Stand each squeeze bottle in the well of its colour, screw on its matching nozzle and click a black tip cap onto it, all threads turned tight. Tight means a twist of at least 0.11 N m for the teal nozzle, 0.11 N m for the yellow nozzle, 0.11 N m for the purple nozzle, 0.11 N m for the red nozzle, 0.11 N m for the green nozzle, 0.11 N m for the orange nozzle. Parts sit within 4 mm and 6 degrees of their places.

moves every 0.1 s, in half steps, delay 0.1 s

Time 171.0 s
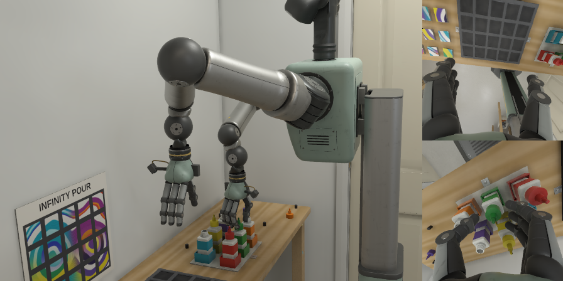C512 R520655652500600500428499430059t500463645i523535646m500540647r477535647e542554715 L479615565500600500538500592126t500576645i523426647m500426647r477426647e488512498

R516436518m500501500e506432513
R534454545m500498500e537446537
R550476570e571470557
R563498588500498500500e597492566
R570512599e616500566
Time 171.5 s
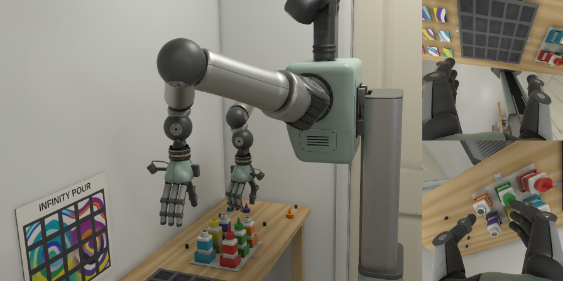C512 R530645666500600500429499430062t500460645i523539646m500539646r477539646e557542727 L479615564500600500538500592126t500576645i523426647m500426647r477426647e488511498

R572522599e629514557
R572526599
R568530597
R570534599
R571534597503498500500
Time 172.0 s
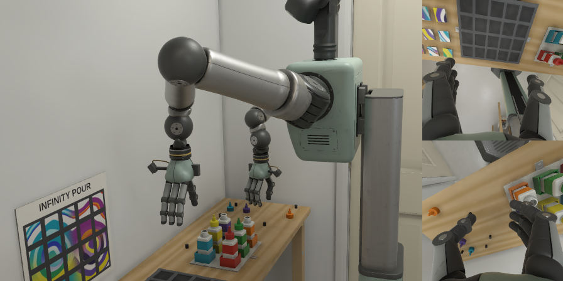C512 R549653693500600499429499430062t500460645i523539646m500539646r477539646e595546739 L479614565500600500538500592126t500576645i523426647m500426647r477426647e488511498

R568536594
R567540595500498500500
R567540593
R567542593501498502500
R566542591
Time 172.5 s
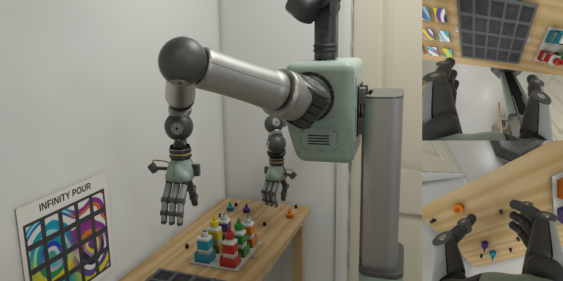C512 R567664719500600500430500429062t500460645i523539646m500539646r477539646e623546736 L479614565500600500538500592126t500576645i523426647m500426647r477426647e488511498

R559540584
R553536573
R539528554
R529520536
R513510515
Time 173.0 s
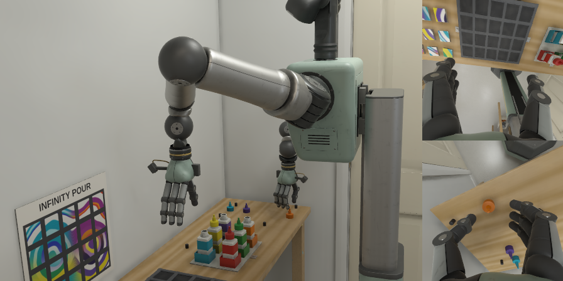C512 R580673737500600500430500428062t500460645i523539646m500539646r477539646e630546734 L479614565500600500538500592126t500576645i523426647m500426647r477426647e488511498

R505502503
hold
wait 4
R500498497
R499498496
R499498496
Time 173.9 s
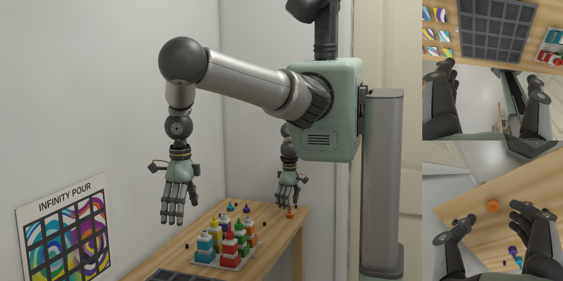C512 R580674737500600500430500428062t500460645i523539646m500539646r477539646e630546734 L479614565500600500538500592126t500576645i523426647m500426647r477426647e488511498

hold
hold
R500518497t500502500i500498500m500498500r500498500
R500538497t500505500i500495500m500495500r500495500
R500544497t500509500i500491500m500491500r500491500
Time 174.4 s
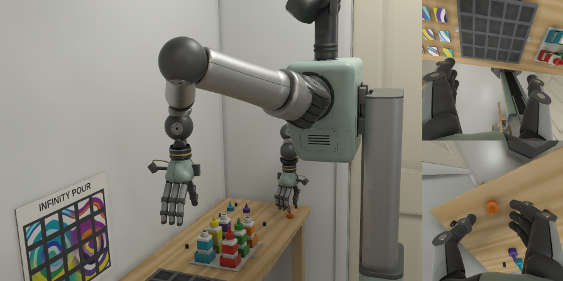C512 R580678737500600500430500428059t500461645i523537646m500538646r477537647e627547735 L479614565500600500538500592126t500576645i523426647m500426647r477426647e488511498

R500538497t500511500i500489500m500489500r500489500
R500528497t500512500i500488500m500488500r500488500
R502520496t500512500i500488500m500488500r500488500
R503510497t500512500i500488500m500488500r500488500
Rt500502500i500499500m500499500r500499500
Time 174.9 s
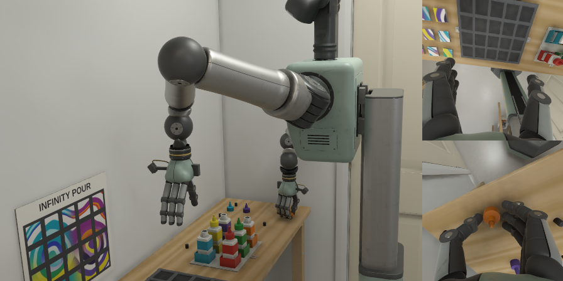C512 R580686737500600500430500428029t500475645i523521646m500522647r477521647e621550736 L479614565500600500538500592126t500576645i523426647m500426647r477426647e488511498

Rt500504499i500499499m500498499r500499499
Rt500506498i500500499m500496498r500499499
Rt500507497i500498499
Rt500508498i500497500m500493499r500496500
Rm500493498
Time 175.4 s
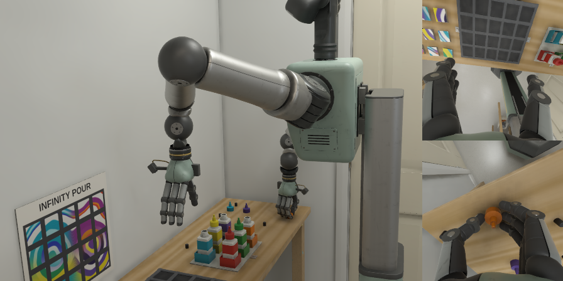C512 R580686737500600500430500428028t500478644i523519646m500524647r477519646e621550736 L479614565500600500538500592126t500576645i523426647m500426647r477426647e488511498

Rt500506499m500492498r500498500
Ri500498500m500490498r500498500
hold
R500496497500498500500t500506498i500498499
R495478491500496500500t500507498m500490497r500499499
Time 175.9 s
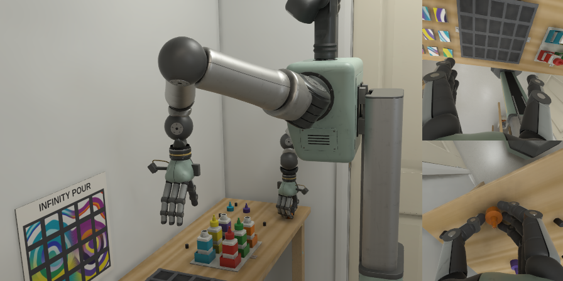C512 R580685737500600500431500428027t500479644i523517646m500524647r477516646e621550736 L479614565500600500538500592126t500576645i523426647m500426647r477426647e488511498

R489458481500490500500
R472446458500464500500
R455442439500438500500
R444444427500416500500
R444448424500404500500
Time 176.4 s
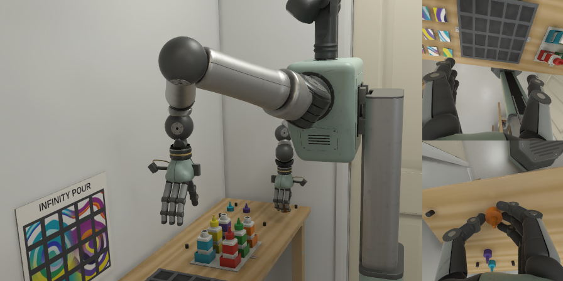C512 R570672725500600500468500405027t500479644i523516645m500523647r477515645e623548736 L479614565500600500538500592126t500576645i523426647m500426647r477426647e488511498

R448454428500402500500
R451458434500402500500
R453462437500400500500
R455464436500398500500
R455466436500400500500
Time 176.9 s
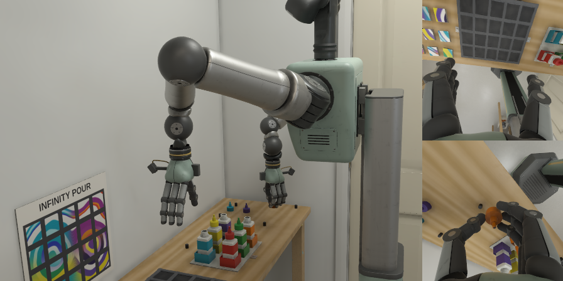C512 R557661707500600500558500418027t500479644i523516645m500523647r477515645e610549738 L479614565500600500538500592126t500576645i523426647m500426647r477426647e488511498

R452468436500400500500e419500504
R451470434500398500500e411498501
R451470431499400498500e404496496
R450472427499402498500e394494488
R444476424498402501500
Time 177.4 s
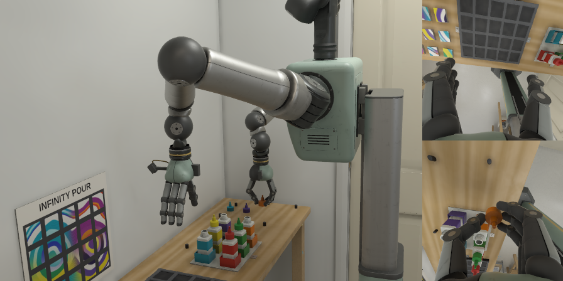C512 R543653689500600500600500500027t500479644i523516645m500523647r477515645e586548737 L479615565500600500538500592126t500576645i523426647m500426647r477426647e488511498

R442482421498410501500
R443490419500422500500
R455500436500446500500
R470510457500470500500
R486508478498486501500
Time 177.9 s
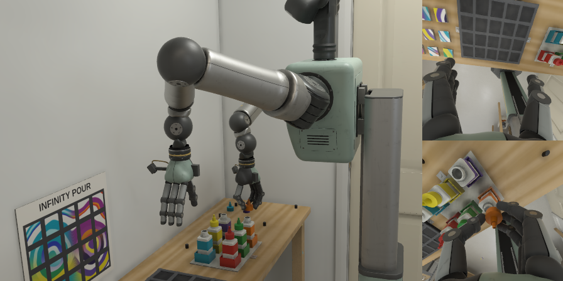C512 R529652671501600501582499558027t500479644i523516645m500523647r477515645e561550729 L479615565500600500538500592126t500576645i523426647m500426647r477426647e488511498

hold
hold
hold
hold
hold
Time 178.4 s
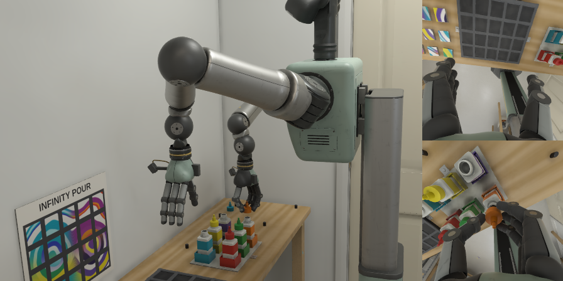C512 R529652670500600500581500559027t500479644i523516645m500523647r477515645e560550728 L479614565500600500538500592126t500576645i523426647m500426647r477426647e488511498

hold
hold
R504500502
hold
hold
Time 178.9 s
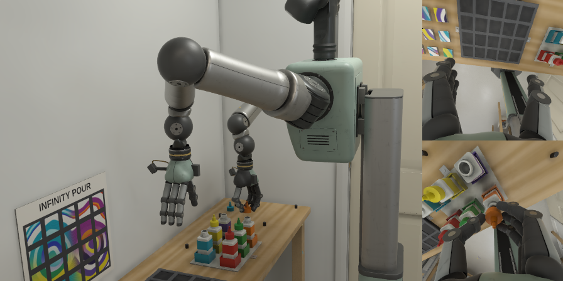C512 R529652670500600500581500559027t500479644i523516645m500523647r477515645e560550728 L479615565500600500538500592126t500576645i523426647m500426647r477426647e488511498

R501498502
hold
hold
R502506499
R503512497
R504518499
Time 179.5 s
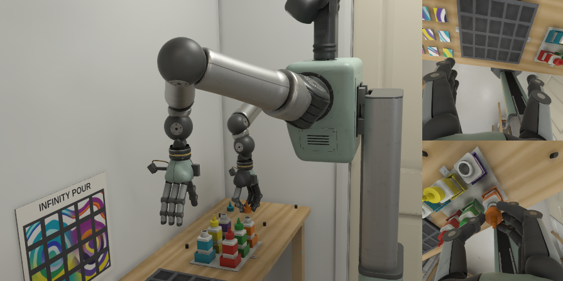C512 R529653670500600500581500559027t500479644i523516645m500523647r477515645e561550728 L479615565500600500538500592126t500576645i523426647m500426647r477426647e488511498

R503520500
R503518500
R503512500
R502508499t500506499m500489497e492496497
R502506499e493500495
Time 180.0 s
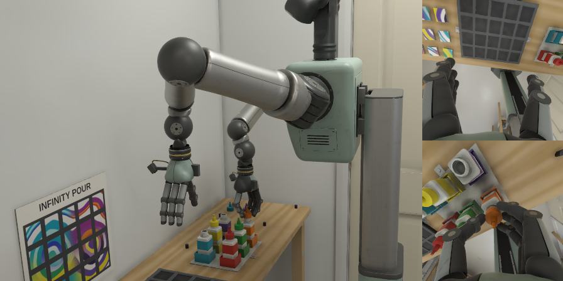C512 R529658670500600500581500559027t500479644i523516645m500523647r477515645e560553728 L479615565500600500538500592126t500576645i523426647m500426647r477426647e488512498

Re497502497
hold
hold
R501500502500530500500
R501500502500564500500
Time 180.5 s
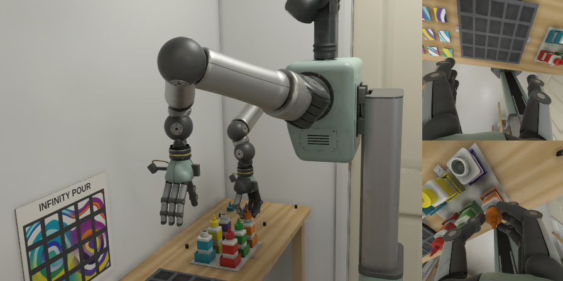C512 R529658670500600500582500557027t500479645i523516645m500523647r477515645e560553728 L479615565500600500538500592126t500576645i523426647m500426647r477426647e488511498

R501500502500588500500
R503500503502602499500
R503500503502610499500e504508502
R504500502500610500500
R504500502500610500500
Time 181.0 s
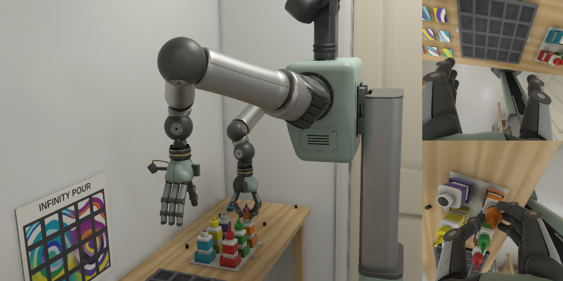C512 R529658671500600500596500472027t500479645i523516645m500523647r477515645e562556728 L479615565500600500538500592126t500576645i523426647m500426647r477426647e488511498

R504500502502608499500
R504500502502610499500
R504500502500610500500e504508499
R504500499500612500500
R504500499500610500500
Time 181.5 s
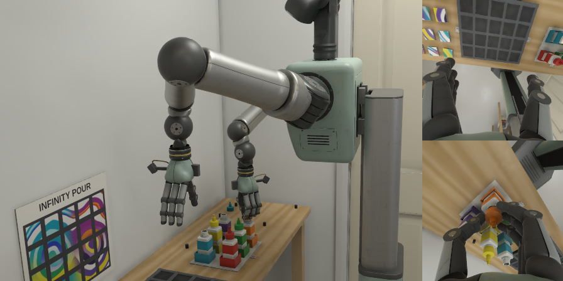C512 R529659671500600500527500404027t500479645i523516645m500523647r477515645e565559729 L479615565500600500538500592126t500576645i523426647m500426647r477426647e488512498

R504500499500608500500e502504499
R504500499502610499500e490490498
R504500499502610499500
R504500499500608500500e502504499
R504500499500610500500
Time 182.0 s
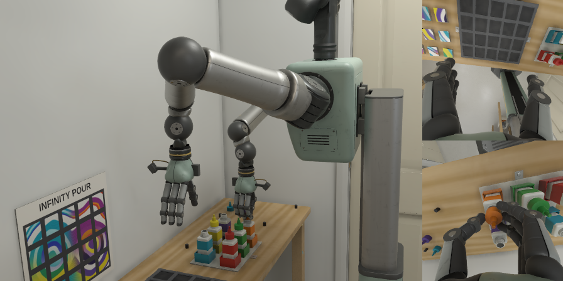C512 R530659671500600500432500427027t500479645i523516645m500523647r477515645e565560729 L479615565500600500538500592126t500576645i523426647m500426647r477426647e488511498

R503500497500612500500e493494498
R503502497500610500500
R502500499500604500500e497502497
R502500499500592500500
R502500499500570500500
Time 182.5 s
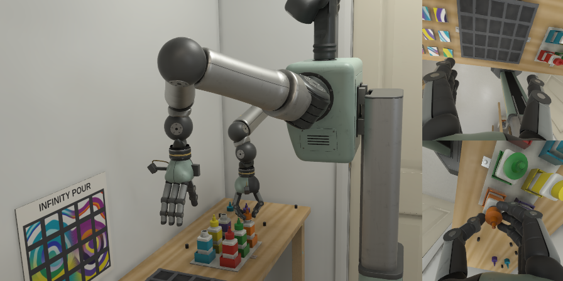C512 R530659670500600500402500518027t500479645i523516645m500523647r477515645e564560728 L479615565500600500538500592126t500576645i523426647m500426647r477426647e488512498

R503500500500540500500
R503500500
hold
hold
R503500500500502500500t500503499m500494499
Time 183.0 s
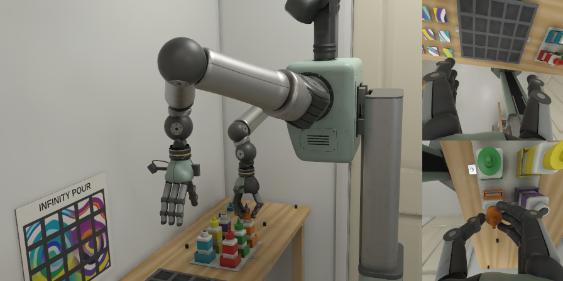C512 R530659670500600500409500542027t500479645i523516645m500523647r477515645e565561728 L479615565500600500538500592126t500576645i523426647m500426647r477426647e488511498

R503500500500496500500t500499500m500499500
R503500500500466500500i500501500m500501500r500501500
R503500500500434500500t500499500e490488498
R501500502500406500500t500499500i500502500m500501500r500502500
R501498502500390500500i500502500m500501500r500502500
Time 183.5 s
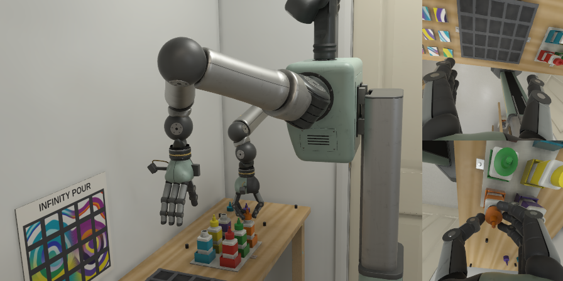C512 R530659671500600500400500500030t500477645i523517645m500525647r477516645e564559728 L479614565500600500538500592126t500576645i523426647m500426647r477426647e488511498

R501498502498382501500t500495500i500506501m500505500r500506501
R501498502498384501500t500494500i500508501r500509501e492482499
R501498502500382500500i500508501r500509501
R500498500500380500500i500506501m500500499
R500498500498382501500
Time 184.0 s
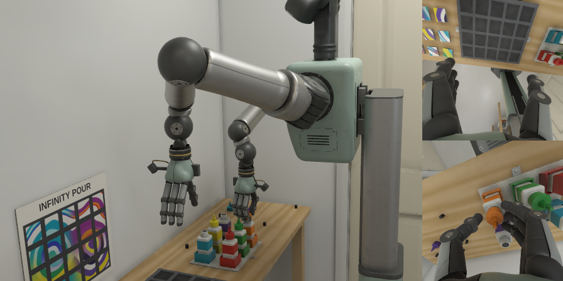C512 R530659671500600500455501411040t500472645i523525646m500529647r477525646e562556728 L479615565500600500538500592126t500576645i523426647m500426647r477426647e488512498

R500498500498382501500m500498500r500502501e492486497
R500498500500382500500m500499500
R499498498500382500500i500501500
R500498497498382501500e488484495
R499498498498382501500
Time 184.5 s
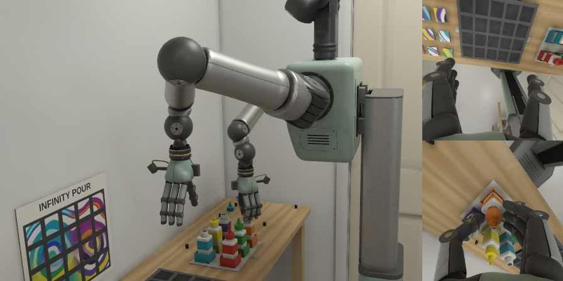C512 R529659671500600500560500420039t500471645i523527646m500528647r477527647e559552727 L479615565500600500538500592126t500576645i523426647m500426647r477426647e488511498

R502498499500384500500
R502498499500384500500
R503498497498382501500e486480493
R503500497498382501500
R502498499500382500500
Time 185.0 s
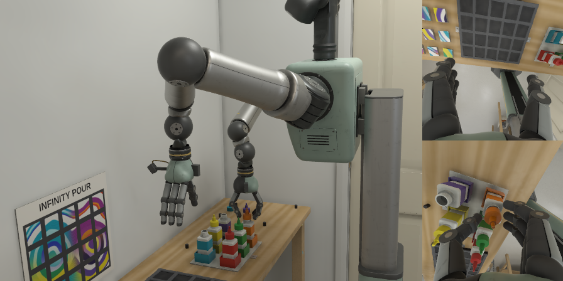C512 R529659670500600500599500517039t500471645i523527646m500528647r477527647e556547726 L479615565500600500538500592126t500576645i523426647m500426647r477426647e488512498

R502498499500382500500
R503498497498384501500
R506500498498382501500e499498498
R504500499498380501500
R503498500500382500500
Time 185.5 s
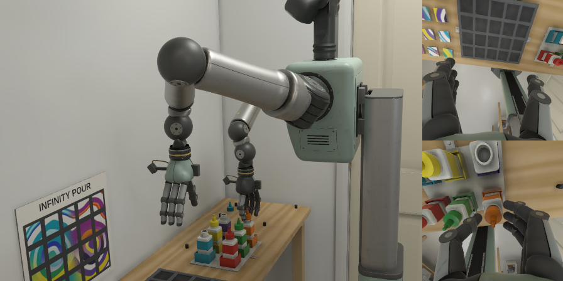C512 R530659670500600500528500596039t500471645i523527646m500528647r477527647e555545725 L479614565500600500538500592126t500576645i523426647m500426647r477426647e488511498

R503498500500384500500
R504498499500384500500
R503498500498402501500
R504498502498424501500
R506500500500458500500
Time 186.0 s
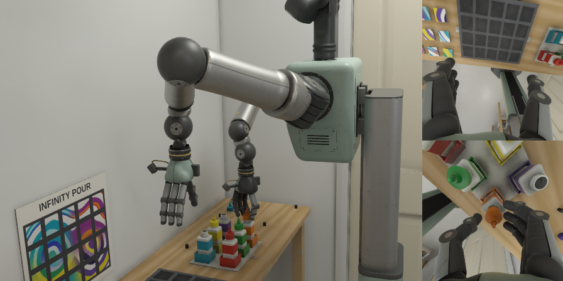C512 R530659670500600500439500579039t500471645i523527646m500528647r477527647e553542724 L479615565500600500538500592126t500576645i523426647m500426647r477426647e488511498

R503500500500484500500
hold
hold
Rt500502500i500499500m500498500r500498500
R500500500t500506500i500495500m500494500r500494500
Rt500509500i500492500m500491500
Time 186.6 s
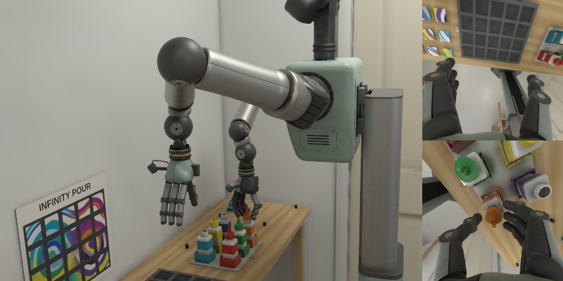C512 R530659670500600500433500574036t500472645i523526646m500526647r477526647e553542724 L479615565500600500538500592126t500576645i523426647m500426647r477426647e488511498

Rt500506500i500490500m500495500r500494500
Rt500506500i500495500m500494500r500494500
R502498499500506500500t500502499i500499500m500498499r500498499
R502498499500534500500t500504498m500496498r500499499
R502500499500564500500t500507497i500499499m500494498r500499499
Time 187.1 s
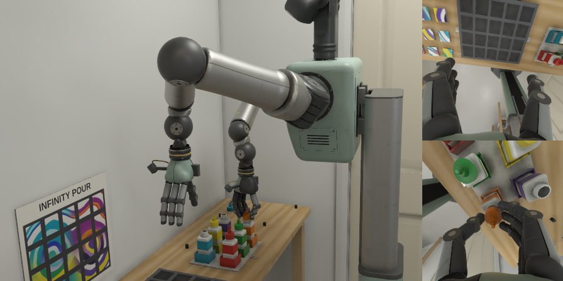C512 R530659670500600500441500581028t500477645i523519647m500523647r477519646e553543724 L479615565500600500538500592126t500576645i523426647m500426647r477426647e488511498

R502500499500592500500t500510497i500497499m500493498r500497499
R501498502502608499500t500509497e505512503
R500498500502614499500t500508498m500492498
R500500500500616500500m500490498
R500500500501618502500e510516505
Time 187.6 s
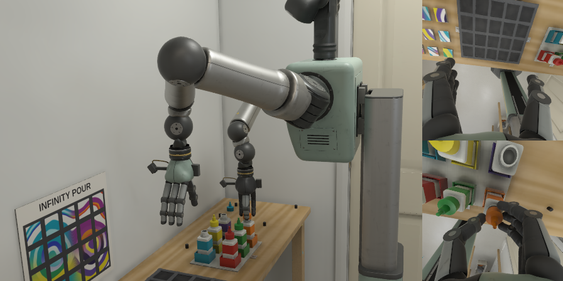C512 R529659670500600500535500594027t500480644i523517646m500524647r477517645e556547726 L479615565500600500538500592126t500576645i523426647m500426647r477426647e488511498

R501498502503616500500
R500498500502618499500
R501500502500618500500e511512506
R501500502500616500500
R503498500500616500500
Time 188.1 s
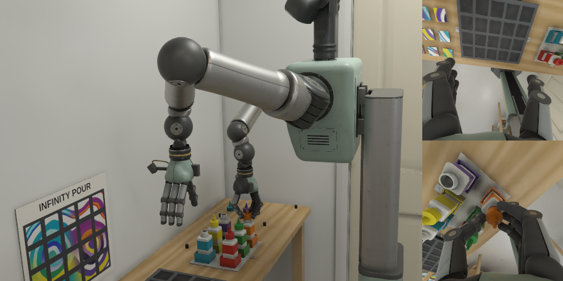C512 R529659670500600500599500511027t500480645i523516646m500524647r477516645e558551727 L479615565500600500538500592126t500576645i523426647m500426647r477426647e488512498

R504498502502616499500
R503500503502616499500e507512502
R503500500500618500500
R503498500501616502500
R504500502502618499500e506512500
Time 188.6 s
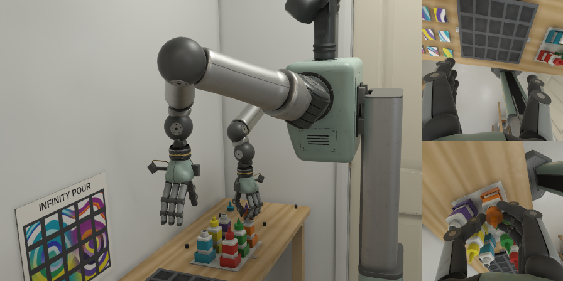C512 R529659671500600500556500417027t500480645i523516646m500524648r477516645e562555728 L479615565500600500538500592126t500576645i523426647m500426647r477426647e488511498

R503500500502618499500
R504500499500618500500
R504498499500616500500
R504498499502618499500i500499500m500489497r500499500e503510500
R503498500502616499500
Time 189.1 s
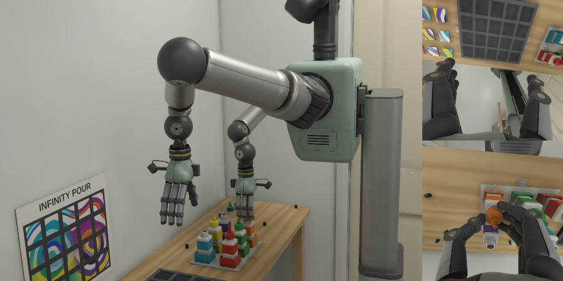C512 R530659671500600500462500408027t500480645i523516646m500524648r477516645e564558728 L479615565500600500538500592126t500576645i523426647m500426647r477426647e488511498

R504500499502618499500
R503500497501616502500e504510499
R502500499501616502500
R503498497500614500500
R503498497502598499500
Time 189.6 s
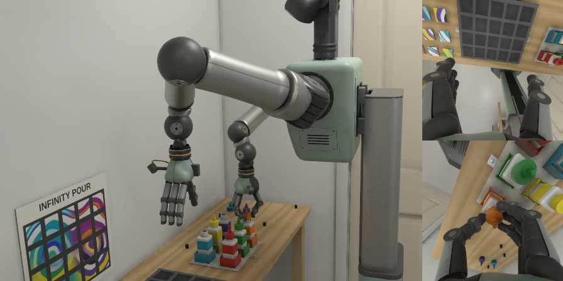C512 R530659670500600500400500502027t500480645i523516646m500524647r477516645e565562728 L479615565500600500538500592126t500576645i523426647m500426647r477426647e488511498

R502498499502576499500e496504498
R502500499500544500500
hold
hold
hold
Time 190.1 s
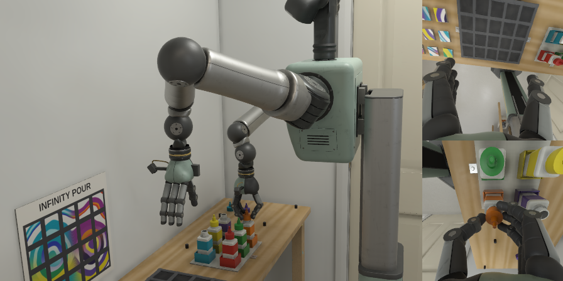C512 R530660670500600500407500537027t500480645i523516646m500524647r477516645e565563728 L479615565500600500538500592126t500576645i523426647m500426647r477426647e488511498

R503498500500502500500t500503499m500494499
R503498500500498500500t500499500m500499500
R503498500500468500500i500501500m500501500r500501500
R501498502500432500500
R501498502498406501500t500499500i500502500m500501500r500502500
R501500502498390501500i500502500m500501500r500502500e494488500
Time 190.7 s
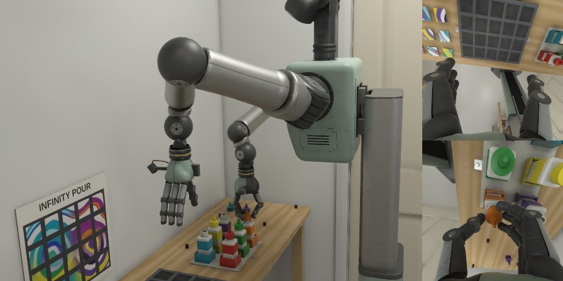C512 R530659670500600500400500505030t500478645i523516646m500526648r477516645e565562728 L479615565500600500538500592126t500576645i523426647m500426647r477426647e488511498

R504500502500386500500t500495499i500506500m500505499r500506500
R501498502500384500500t500493500i500509501r500509501
R500498500498384501500t500494500i500509501m500503499r500509501e492484499
R500498500498382501500m500500499
R501498502500382500500m500498499
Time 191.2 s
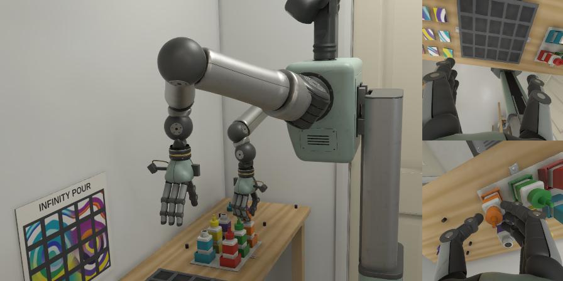C512 R530659671500600500448500414040t500472645i523525646m500530647r477525646e564558728 L479615565500600500538500592126t500576645i523426647m500426647r477426647e488512498

R501498502500384500500m500498500
R498498501498382501500e490484498
R499498498498382501500
R499498498500384500500
R502500499500384500500e486484496
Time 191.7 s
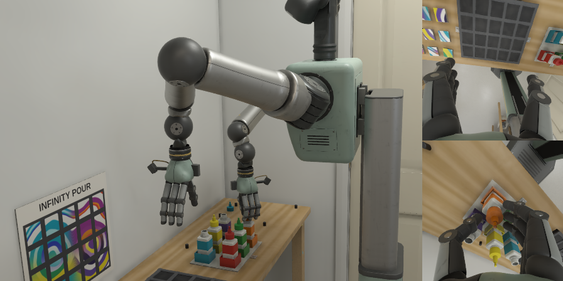C512 R529659671500600500552500415039t500471645i523527647m500528647r477527646e561555728 L479615565500600500538500592126t500576645i523426647m500426647r477426647e488512498

R502498499498382501500
R500498497498382501500
R503498497500382500500
R503498497498386501500e488484495
R503500497498384501500
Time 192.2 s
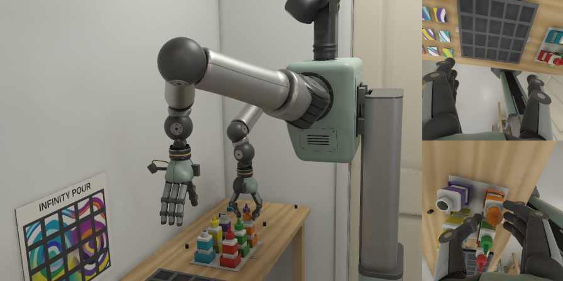C512 R529659671501600500600499508039t500471645i523527647m500528647r477527646e558551727 L479615565500600500538500592126t500576645i523426647m500426647r477426647e488512498

R502498499500384503500
R503498497498382501500e488486492
R503498497500384500500
R504500499500382500500
R504500499498384501500e488482492
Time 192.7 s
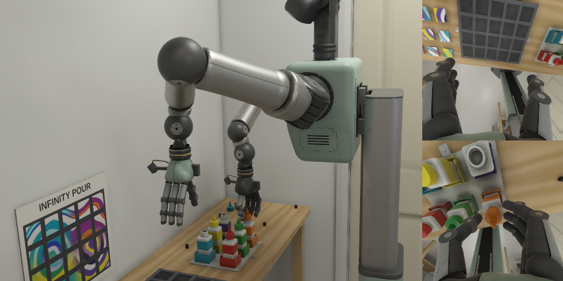C512 R529659670500600500539500592039t500471645i523527647m500528647r477527646e555547726 L479614565500600500538500592126t500576645i523426647m500426647r477426647e488511498

R503498500498382501500
R504498502498386501500
R506498500500402500500
R503498500500426500500
R503500500500456500500
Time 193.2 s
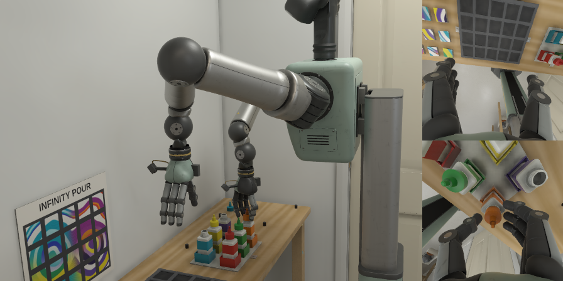C512 R530659670500600500444500583039t500471645i523527647m500528647r477527646e553543724 L479615565500600500538500592126t500576645i523426647m500426647r477426647e488511498

R503500500
hold
hold
R503498500500502500500t500503500i500497500m500497500r500497500
R502500499t500506500i500493500m500493500r500494500
